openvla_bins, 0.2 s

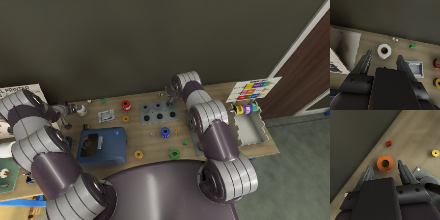R 126 -110 1048, 40 -3 92, 81 49 -33, 69. L -540 -15 935, -11 -15 98, 99 -13 9, 71. Base. Camera 906, 0 -53 -85

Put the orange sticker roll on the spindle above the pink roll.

133 131 147 128 128 128 188 128 128 128 128 128 128 192 128 128 128
